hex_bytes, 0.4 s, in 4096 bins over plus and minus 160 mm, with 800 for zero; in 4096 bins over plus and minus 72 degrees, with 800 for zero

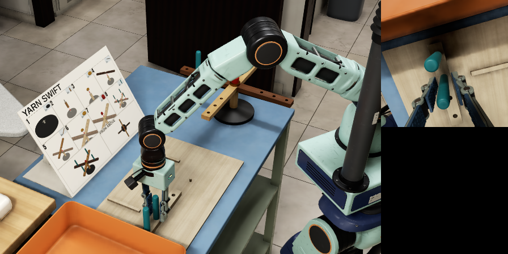R -88 1144 1071, 1 100 0, -89 1 46, 34. Base. Camera 1191, 0 62 79, 100 -1 0

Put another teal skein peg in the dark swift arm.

800800800800800800FFF800800800
